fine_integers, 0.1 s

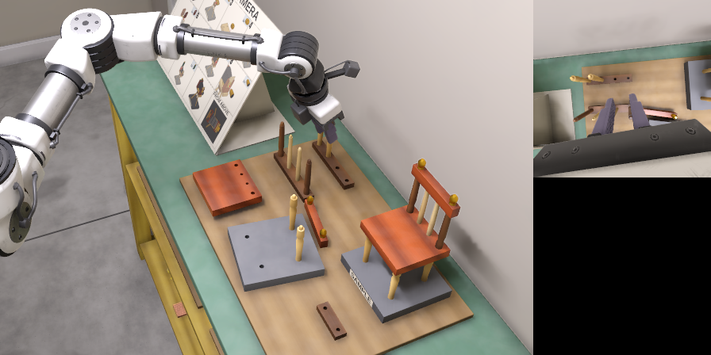R 871 86 174, 36 4 -93, 12 -99 0, 26. Base. Camera 323 -761 1020, 32 64 -70, 90 -43 2
87113,8612,17375,-30598,-1825,-5746,2578,0,0,0

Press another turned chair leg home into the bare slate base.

90395,12833,16523,-30399,-2878,-5782,2578,-6,-16,0
